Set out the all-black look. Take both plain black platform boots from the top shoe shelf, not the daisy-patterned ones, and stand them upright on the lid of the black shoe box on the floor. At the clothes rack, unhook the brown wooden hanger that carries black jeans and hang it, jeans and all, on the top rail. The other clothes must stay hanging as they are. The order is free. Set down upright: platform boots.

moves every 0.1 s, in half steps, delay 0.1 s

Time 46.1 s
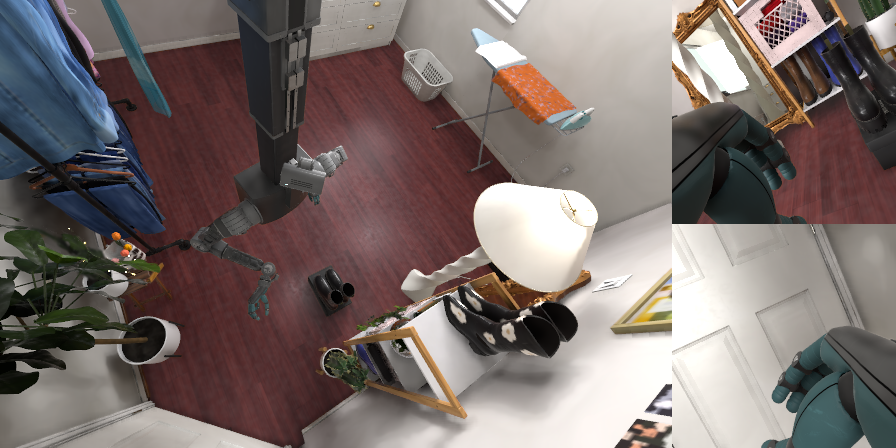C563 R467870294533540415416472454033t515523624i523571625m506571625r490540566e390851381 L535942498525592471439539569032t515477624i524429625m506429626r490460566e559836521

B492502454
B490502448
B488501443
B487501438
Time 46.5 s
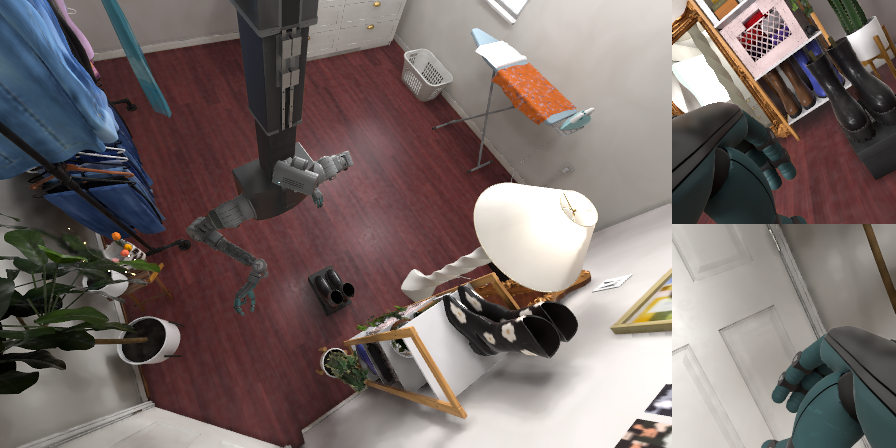C563 R447870300522540411410472465033t515523624i523571625m506571625r490540566e382851397 L542942492521592468448539576032t515477624i524429625m506429626r490460566e569836512

B486501433
B485500428
B484499424
B482498421
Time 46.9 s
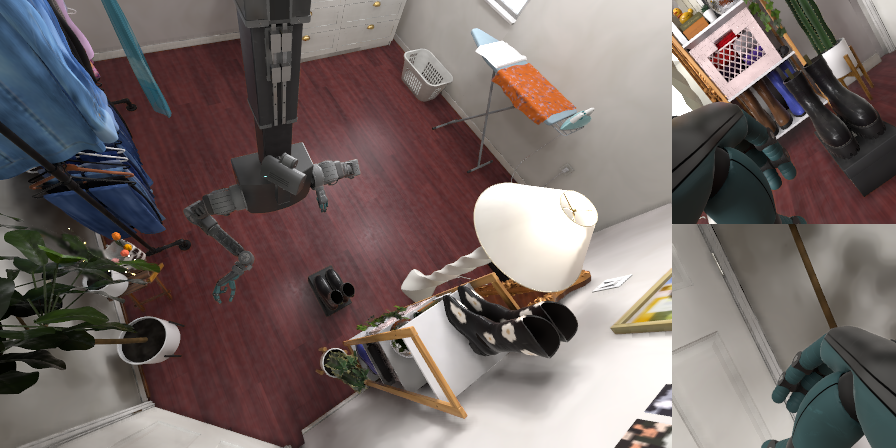C563 R423870311507540409406472481033t515523624i523571625m506571625r490540566e374851421 L549942485516592465462538584032t515477624i524429625m506429626r490460566e580836498

B481497419
B481496417
B481494415
B482493414
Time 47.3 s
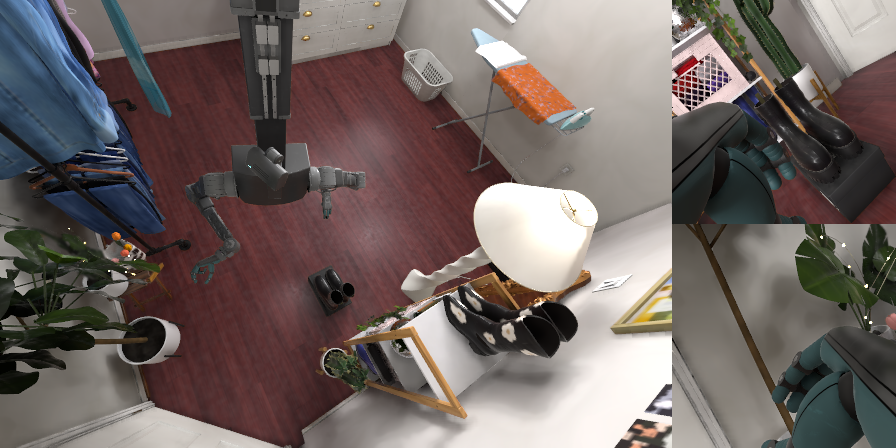C563 R387870337482540410404472507033t515523624i523571625m506571625r490540566e370851452 L555942471506592462486538591032t515477624i524429625m506429626r490460566e588836478

B482492414
B482491414
B483490415
B485489417
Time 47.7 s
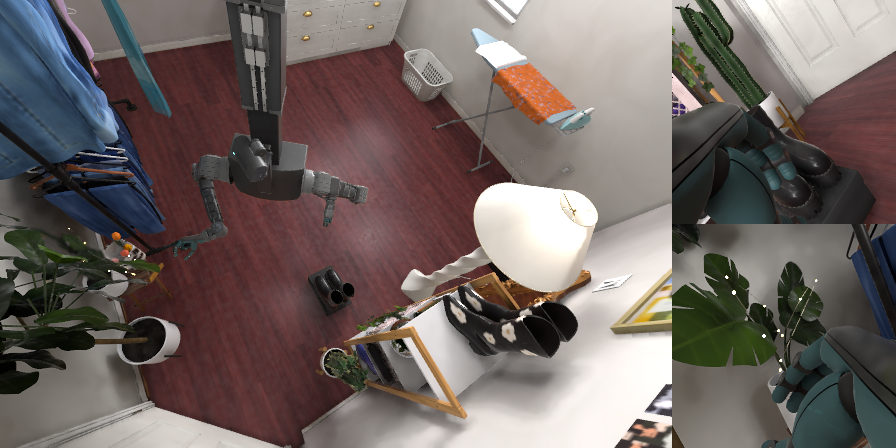C563 R359870368460540418409472531033t515523624i523571625m506571625r490540566e371851485 L555942456496592462509539592032t515477624i524429625m506429626r490460566e588836454

B486488419
B487488422
B488489425
B490489429
